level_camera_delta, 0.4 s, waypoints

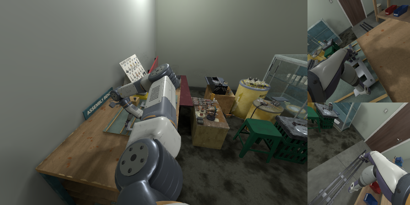R 570 281 -20, 0 100 0, 99 0 12, 96, tips 15 -12 123, 21 106 124, 4 106 125, -13 107 122, -28 104 102. L -97 513 556, 1 98 -18, -96 6 26, 96, tips 17 22 118, 21 -112 121, 3 -97 123, -13 -93 122, -28 -110 98. Base. Head 83 31. Camera 556, 0 52 85, 100 0 0

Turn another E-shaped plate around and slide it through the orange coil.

R500500499 L520453532495451500500t498497502i500500500m500504500r501504501l500500500 B500500500
